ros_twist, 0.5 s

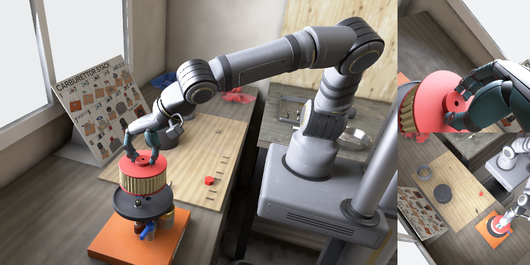R 444 313 1065, -1 -3 -100, 100 0 -1, 27, tips 13 17 104, 20 57 105, 5 56 105. Base. Camera 209 779 1430, 21 -84 -49, -95 -29 9

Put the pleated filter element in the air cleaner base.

twist: {linear: {x: 0.001, y: 0.001, z: -0.006}, angular: {x: 0.00, y: 0.00, z: 0.00}}
gripper: {position: 0.012}
thumb: {thumb_x: 0.000, thumb_y: 0.000, thumb_z: 0.000}
index: {index_x: 0.000, index_y: 0.000, index_z: 0.000}
middle: {middle_x: 0.000, middle_y: 0.000, middle_z: 0.000}
cmd_vel: {linear: {x: 0.000, y: 0.000}, angular: {z: 0.000}}
